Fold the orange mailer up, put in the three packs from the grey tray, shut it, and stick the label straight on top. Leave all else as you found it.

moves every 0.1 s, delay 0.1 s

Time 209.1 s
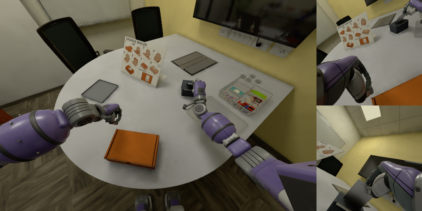C553 R561615384513550586507413550000t515542623i523553625m507553625r490542556e580597261 L451620318510599492490493401000t517460606i519449607m507456568r490459560e387568247 E494552

R500490500
hold
hold
hold
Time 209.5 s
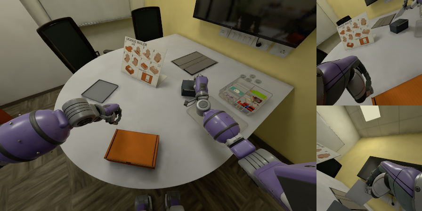C553 R561610383513550586507413550000t515542623i523553625m507553625r490543556e581597261 L451620318510599492490493401000t517460606i519449607m507456568r490459560e387568247 E494552

Re509493505
Re517487509
Re519483512
Re518483512
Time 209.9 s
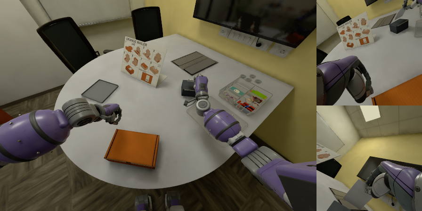C553 R561610383513550586507413549000t515542623i523553625m507553625r490543556e586593264 L451620318510599492490493401000t517460606i519449607m507456568r490459560e388568247 E494552

Re516482512
Re514483512
Re510485510
R501501500t500509497
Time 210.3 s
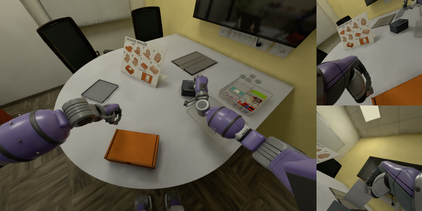C553 R561610383513550586507413549000t515542623i523553625m507553625r490543556e591586269 L451620318510599492490493401000t517460606i519449607m507456568r490459560e388568247 E494552

hold
hold
hold
R483500486500498500500
